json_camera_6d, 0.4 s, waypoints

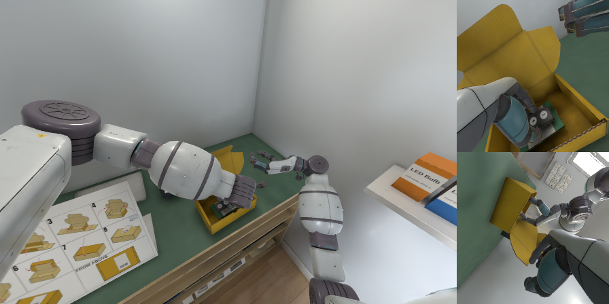R 136 17 730, -66 -48 58, -75 36 -56, 32, tips 21 31 153, 30 84 154, 6 84 154. L -12 218 681, -1 77 64, 55 54 -64, 33, tips 21 -27 153, 30 -80 155, 6 -81 155. Base. Camera 1529, 0 -78 -62
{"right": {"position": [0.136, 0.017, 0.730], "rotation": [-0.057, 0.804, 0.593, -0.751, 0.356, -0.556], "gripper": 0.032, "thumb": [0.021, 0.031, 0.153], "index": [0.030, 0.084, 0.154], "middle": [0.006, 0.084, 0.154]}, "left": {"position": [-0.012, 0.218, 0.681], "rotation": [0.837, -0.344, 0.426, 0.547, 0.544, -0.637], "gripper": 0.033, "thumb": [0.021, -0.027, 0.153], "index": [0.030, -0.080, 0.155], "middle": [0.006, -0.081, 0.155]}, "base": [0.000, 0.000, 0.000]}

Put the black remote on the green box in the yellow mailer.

{"right": {"position": [0.137, 0.017, 0.730], "rotation": [-0.058, 0.803, 0.593, -0.751, 0.356, -0.556], "gripper": 0.032, "thumb": [0.021, 0.031, 0.153], "index": [0.030, 0.084, 0.154], "middle": [0.006, 0.084, 0.154]}, "left": {"position": [-0.012, 0.220, 0.683], "rotation": [0.837, -0.344, 0.425, 0.547, 0.545, -0.636], "gripper": 0.018, "thumb": [0.022, -0.042, 0.151], "index": [0.030, -0.072, 0.153], "middle": [0.006, -0.077, 0.153]}, "base": [0.000, 0.000, 0.000]}
